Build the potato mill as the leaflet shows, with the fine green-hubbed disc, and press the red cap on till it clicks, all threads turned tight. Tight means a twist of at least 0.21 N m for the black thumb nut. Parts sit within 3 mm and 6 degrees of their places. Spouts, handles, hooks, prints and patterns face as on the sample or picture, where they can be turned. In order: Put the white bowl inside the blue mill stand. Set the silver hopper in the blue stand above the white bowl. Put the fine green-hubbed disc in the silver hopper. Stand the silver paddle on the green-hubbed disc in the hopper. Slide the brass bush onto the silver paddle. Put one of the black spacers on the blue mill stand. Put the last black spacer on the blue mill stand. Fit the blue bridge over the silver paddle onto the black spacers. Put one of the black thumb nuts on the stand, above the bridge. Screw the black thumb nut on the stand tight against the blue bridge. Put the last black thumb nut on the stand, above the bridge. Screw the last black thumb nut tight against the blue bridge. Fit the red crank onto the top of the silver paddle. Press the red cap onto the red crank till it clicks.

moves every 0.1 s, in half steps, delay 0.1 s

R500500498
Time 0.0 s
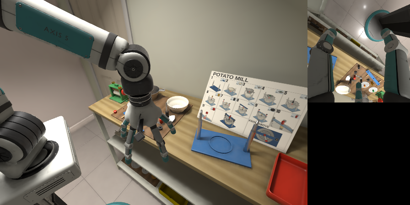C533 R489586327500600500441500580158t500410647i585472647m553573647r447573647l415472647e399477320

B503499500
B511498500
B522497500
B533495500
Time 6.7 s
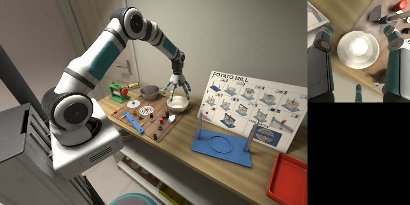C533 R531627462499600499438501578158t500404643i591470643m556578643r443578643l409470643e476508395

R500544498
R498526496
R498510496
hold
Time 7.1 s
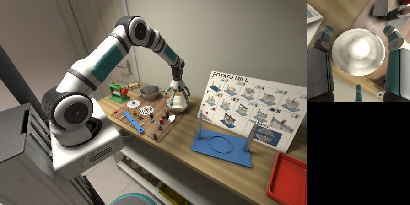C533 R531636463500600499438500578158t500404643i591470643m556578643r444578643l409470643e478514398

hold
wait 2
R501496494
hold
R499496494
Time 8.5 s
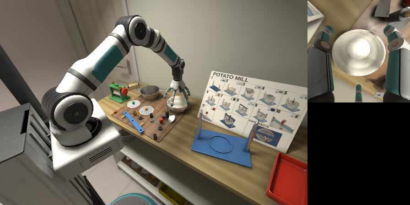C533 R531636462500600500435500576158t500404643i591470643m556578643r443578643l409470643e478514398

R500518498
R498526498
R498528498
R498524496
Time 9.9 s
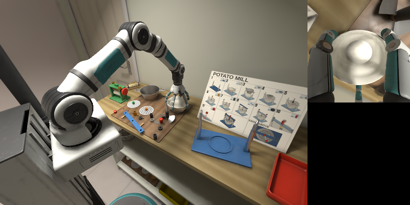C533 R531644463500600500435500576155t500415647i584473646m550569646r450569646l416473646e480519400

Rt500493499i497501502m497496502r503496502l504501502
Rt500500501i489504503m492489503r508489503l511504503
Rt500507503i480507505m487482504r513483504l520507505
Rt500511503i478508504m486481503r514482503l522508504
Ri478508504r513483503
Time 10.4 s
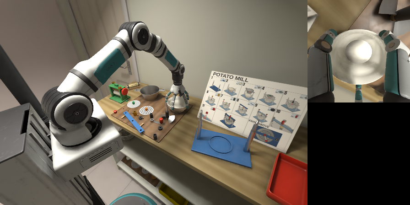C533 R531644463500600500435500576150t500413647i580473647m548565647r452565647l420473647e480519400

Rm487483503
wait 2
R498488498
R498474496
R503448490
R508426483
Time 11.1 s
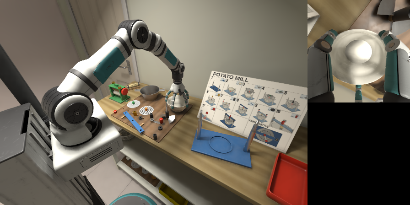C533 R531641462500600500435500576150t500413647i580473647m548565647r452565647l420473647e479517399

R516410468
R522408450500498500500
R529412439
R532416433
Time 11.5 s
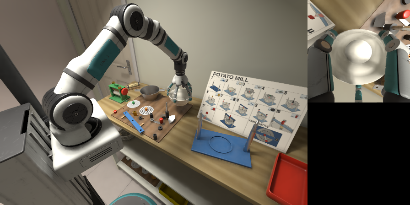C533 R535622455500600501435500576150t500413647i580473647m548565647r452565647l420473647e477505392

R534420431
R537424428
R537428424
R537430424498498500500
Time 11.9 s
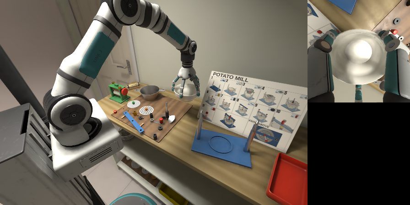C533 R543605440500600501435499576150t500413647i580473647m548565647r452565647l420473647e476495381

R540434420
R542438418i479509504m486484503
R542442416
R542446414
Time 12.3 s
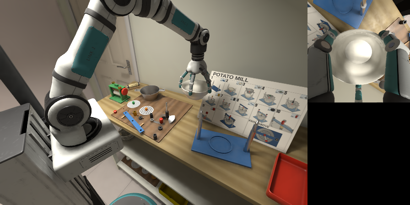C533 R551593425500600500434500575150t500413647i580473647m548565647r452565647l420473647e475488370

R543452410
R545458409
R545468407500498500500
R547480405
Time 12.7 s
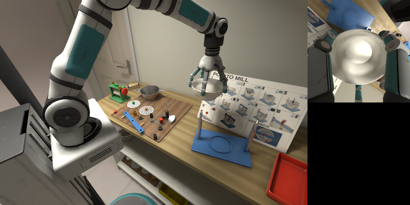C533 R562582403500600500434500575150t500413647i580473647m548565647r452565647l420473647e476485362

R547502407
R545526411
R537552422
R529574439
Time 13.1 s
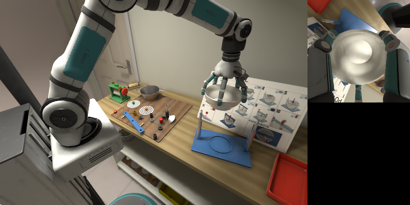C533 R573585383500600501433499574150t500413647i580473647m548565647r452565647l420473647e480486355

R519590458498498498500
R509598475
R503602488
R498604496500500500500
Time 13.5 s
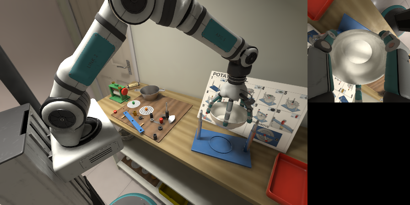C533 R577606375500600500432500574150t500413647i580473647m548565647r452565647l420473647e489493353

R496604498
R498600500
R498588500
R496572500
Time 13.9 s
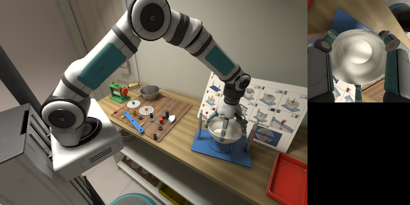C533 R577629375499600500432500574150t500413647i580473647m548565647r452565647l420473647e497503355

R496548500
R498526500
R498510498t499508502m487483503r514484503
hold
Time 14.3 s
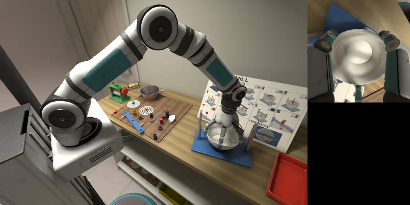C533 R577639375500600500432500574150t500413647i580473647m548565647r452565647l420473647e502509356

hold
hold
R498496500
hold
R496496502
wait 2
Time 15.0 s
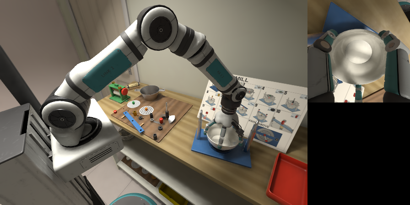C533 R577639375500600500432500574150t500413646i580473647m548565647r452565647l420473647e502509356

hold
R500502498
R502506498
R500512498
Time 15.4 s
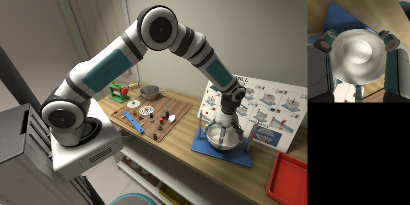C533 R577640375500600500432500574150t500413646i580473647m548565647r452565647l420473647e502510356

R498514498
R498512498
R498508500t499506502i484506504m490488503r510488503l516506504
Rt500502501i495502502m497496502r503496502l505502502
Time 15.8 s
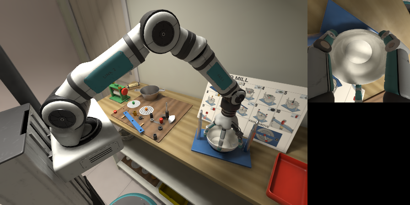C533 R577643375500600500432500574150t500413646i580473647m548565647r452565647l420473647e503512356

Rt500499500i501500500m500501500r500501500l499500500
hold
Rt500499500m500500501r500500501
Ri500500501m500500501r500500501l500500501
Rt500497500i502499501m501502501r499502501l498499501
Rt500495499i506498499m505507499r495507499l494498499
Rt500495498i508498497m506508497r494509497l492498497
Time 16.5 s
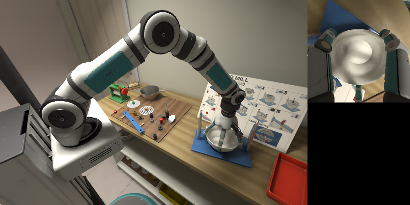C533 R577643375500600500432500574157t500410646i583472647m550568647r450568647l416472647e503512356

Rt500498498i505499497m504506497r496506497l495499497
Ri502500498l498500498
hold
Rr500501499l500501500
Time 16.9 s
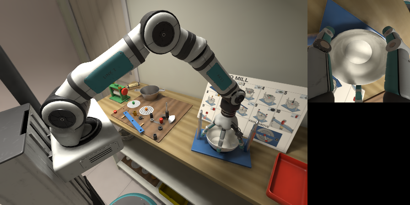C533 R577643375500600500432500574158t500406644i589470644m555576645r445575645l411470644e503512356

hold
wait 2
R498482498
R498462498
R498434498
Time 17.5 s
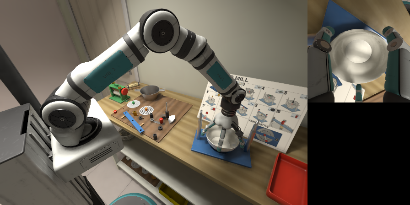C533 R577641375500600500432500574158t500406644i589470644m555576644r445576644l410471644e503511356

R498410500
R498396500
R496392500
R498388498
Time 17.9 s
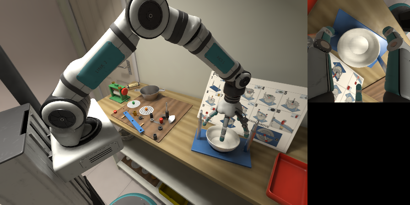C533 R577621375500600500432500574158t500406644i589470644m555576644r445576644l411471644e497501355

R496392504500498500500t500498499i502500499m501502499r499502499l498499499
R477410527500490500500t500495497i506499497m503505497r496505497l495498497
R455434557500480500500t500491494i509498494m505507494r495507494l491497494
R443458576500478500500r495506495
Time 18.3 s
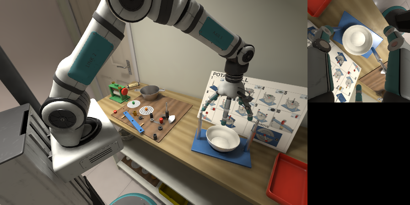C533 R574600379501600500429500570158t500403642i592470642m557579643r443579642l408470643e487491354

R436478585500480502500m503504496
R433490587500480502500
R433496587500482500500
R434500585502484500500
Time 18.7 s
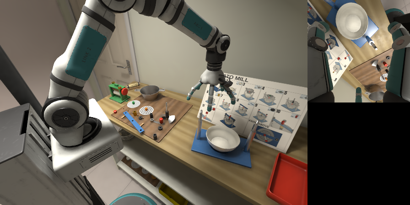C533 R560596398500600499418501558158t500396638i598468638m560583638r439583638l402468638e479486360

R434502585502484502500
R436504585502484500500
R436508585500484500500
R434510585500484500500
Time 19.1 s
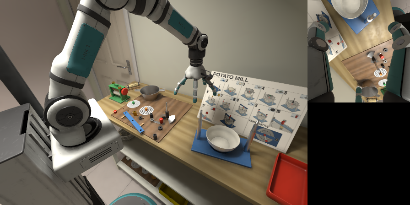C533 R546597418501600500412501547158t500396638i598468638m561584638r439583638l401468638e472484366

R436512585502484500500
R436512585502486502500
R436512585502486502500
R436516583502484500500
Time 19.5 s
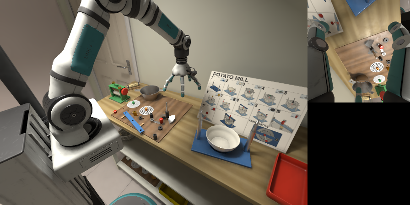C533 R531600438500600500407500537158t500396638i598468638m561584638r439583638l401468638e468486375

R436518583502484500500
R436518583500484500500
R436518583500486500500
R436520583502486500500
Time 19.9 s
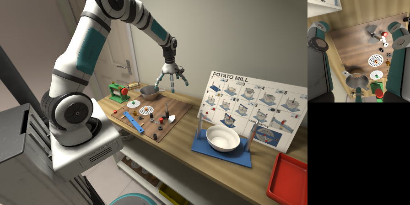C533 R517604457500600499403501525158t500396638i598468638m561584638r439583638l401468638e465490384

R438522581502484500500
R438524581502484500500
R436526581502484500500
R436528581502484500500
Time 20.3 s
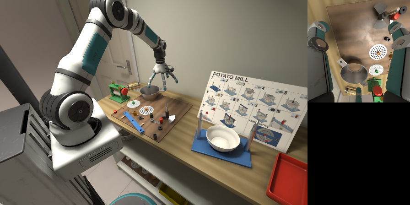C533 R503610476500600500401501513158t500396638i598468638m561584638r439583638l401468638e461497395

R438530579502484500500
R440534580502484500500
R441538578502484500500
R441544576502484500500
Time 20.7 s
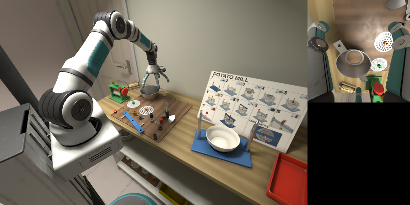C533 R490617495501600500400501501158t500396638i598468638m561584638r439583638l401468638e457508407

R446548570500482500500
R457552555502482500500
R470552537502486500500
R486540515502492500500
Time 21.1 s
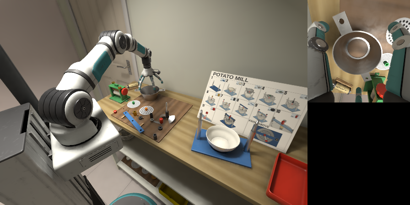C533 R479629509500600499401500488158t500396638i598468638m561584638r439583638l401468638e452525417

R496526502502496500500
R500510496
hold
R498498496
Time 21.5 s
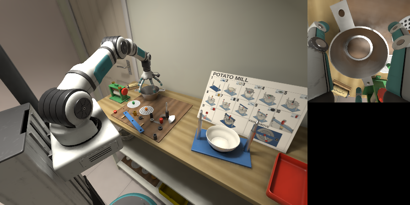C533 R478634511500600500401500485158t500396638i598468638m561584638r439583638l401468638e452532420

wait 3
R501498494
R501498492
R501496494
hold
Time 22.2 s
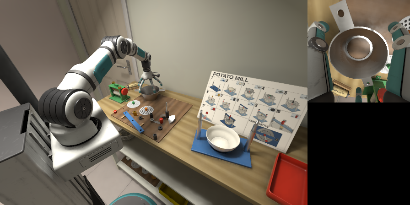C533 R478634510500600500401500485158t500396638i598468638m561584638r439583638l401468638e452531419

hold
hold
R498506498
R498516498
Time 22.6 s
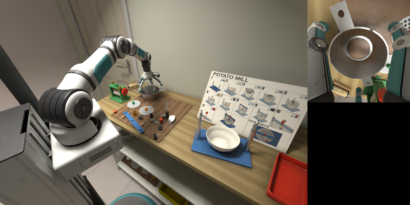C533 R478634511500600500401500485158t500396638i598468638m561584638r439583638l401468638e452531419

R498526498
R498528498
R498524496
R500516496
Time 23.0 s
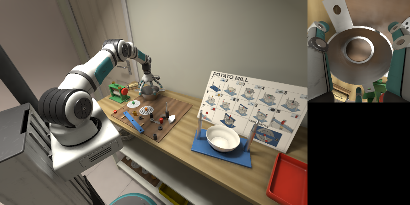C533 R478641511500600500401500485158t500396638i598468638m561584638r439583638l401468638e452535421

R500506496
hold
Rt500501501i500500501m499499501r501498502l502501502
Rt500504504i496501503m497496504r503496504l506502504
Rt500508506i493502506m495493506r506493506l509503506
